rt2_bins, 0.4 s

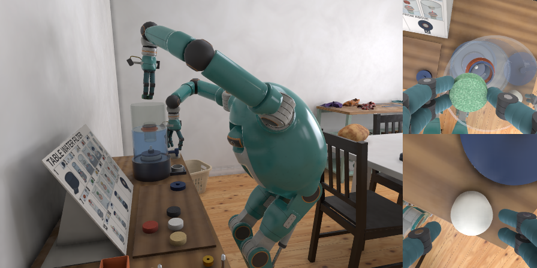R 393 -276 64, 0 0 -100, 53 -85 0, 63, tips 0 -41 146, 12 39 147, -12 39 147. L 520 -16 362, 12 -6 -99, 13 -99 8, 34, tips 0 26 145, 12 -25 146, -12 -26 146. Base. Camera 515 1054 438, -19 -95 -23, -98 20 -2

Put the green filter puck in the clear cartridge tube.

0 128 128 128 128 128 128 127 128 128 128 128 128 128 128 128 128 127 100 72 140 147 107 216 128 128 128 128 128 128 128 128 128 128 128 128
